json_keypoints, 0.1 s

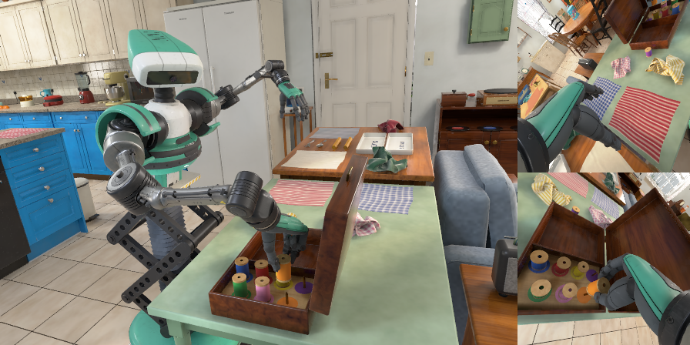R 589 -411 138, 0 1 -100, 37 93 1, 25, tips 15 26 125, 24 65 125, 7 66 126, -10 43 56, -22 42 51. L 399 336 304, 0 0 -100, -82 57 0, 96, tips 15 12 123, 21 -106 124, 4 -106 125, -13 -107 122, -28 -104 102. Base. Camera 815 -1041 564, -37 87 -32, 93 36 -9
{"right": {"points": [589.6, -412.5, 257.6, 580.8, -432.0, 137.4, 597.3, -390.3, 137.8], "thumb": [14.9, 25.8, 124.7], "index": [23.9, 65.4, 124.9], "middle": [6.7, 65.9, 125.9], "ring": [-9.8, 42.7, 55.5], "little": [-21.9, 41.6, 50.7]}, "left": {"points": [398.9, 335.9, 424.2, 351.9, 368.9, 304.0, 446.9, 302.5, 304.4], "thumb": [15.1, 12.0, 123.1], "index": [21.1, -105.7, 124.2], "middle": [4.0, -106.2, 125.3], "ring": [-12.5, -106.9, 121.6], "little": [-28.1, -104.4, 102.2]}, "base": [0.0, 0.0, 0.000]}

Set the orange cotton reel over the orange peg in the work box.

{"right": {"points": [591.5, -417.4, 238.2, 585.7, -431.1, 118.2, 596.9, -403.0, 118.2], "thumb": [15.9, 42.6, 120.6], "index": [23.4, 58.8, 123.2], "middle": [6.3, 56.9, 122.8], "ring": [-10.0, 42.4, 56.0], "little": [-21.3, 41.2, 51.1]}, "left": {"points": [398.8, 336.0, 424.3, 351.7, 369.0, 304.0, 446.7, 302.5, 304.5]}, "base": [0.1, 0.0, 0.000]}
